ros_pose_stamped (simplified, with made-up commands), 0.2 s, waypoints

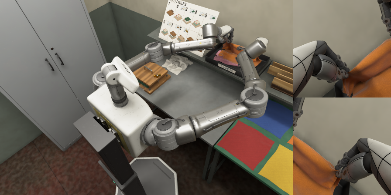R 917 -214 1202, 38 7 -92, 91 16 39, 0, tips 17 42 135, 26 55 136, 7 54 135, -11 47 60. L 912 -30 1207, 38 -6 -92, -91 15 -38, 0, tips 18 -46 135, 26 -56 136, 7 -54 134, -11 -47 60. Base. Camera -182 -551 2050, 37 53 -76, 71 -69 -14
right_pose: {position: {x: 0.9172, y: -0.2143, z: 1.2022}, orientation: {x: 0.628, y: 0.752, z: 0.152, w: 0.129}}
right_gripper: {position: 0.0000}
right_thumb: {thumb_x: 0.0171, thumb_y: 0.0419, thumb_z: 0.1349}
right_index: {index_x: 0.0256, index_y: 0.0554, index_z: 0.1359}
right_middle: {middle_x: 0.0065, middle_y: 0.0545, middle_z: 0.1351}
right_ring: {ring_x: -0.0106, ring_y: 0.0469, ring_z: 0.0601}
left_pose: {position: {x: 0.9123, y: -0.0302, z: 1.2066}, orientation: {x: -0.634, y: 0.748, z: -0.150, w: 0.126}}
left_gripper: {position: 0.0000}
left_thumb: {thumb_x: 0.0177, thumb_y: -0.0457, thumb_z: 0.1351}
left_index: {index_x: 0.0261, index_y: -0.0563, index_z: 0.1363}
left_middle: {middle_x: 0.0072, middle_y: -0.0539, middle_z: 0.1342}
left_ring: {ring_x: -0.0107, ring_y: -0.0469, ring_z: 0.0604}
base: {forward: 0.0000, left: 0.0000, turn_left: 0.000}

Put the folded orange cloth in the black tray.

right_pose: {position: {x: 0.9009, y: -0.2147, z: 1.1917}, orientation: {x: 0.631, y: 0.755, z: 0.138, w: 0.117}}
right_thumb: {thumb_x: 0.0198, thumb_y: 0.0649, thumb_z: 0.1258}
right_index: {index_x: 0.0228, index_y: 0.0450, index_z: 0.1317}
right_middle: {middle_x: 0.0058, middle_y: 0.0451, middle_z: 0.1301}
right_ring: {ring_x: -0.0106, ring_y: 0.0463, ring_z: 0.0604}
left_pose: {position: {x: 0.8961, y: -0.0305, z: 1.1962}, orientation: {x: -0.633, y: 0.754, z: -0.135, w: 0.113}}
left_thumb: {thumb_x: 0.0202, thumb_y: -0.0684, thumb_z: 0.1256}
left_index: {index_x: 0.0226, index_y: -0.0439, index_z: 0.1315}
left_middle: {middle_x: 0.0060, middle_y: -0.0468, middle_z: 0.1306}
left_ring: {ring_x: -0.0106, ring_y: -0.0461, ring_z: 0.0607}
base: {forward: -0.0001, left: 0.0002, turn_left: 0.000}
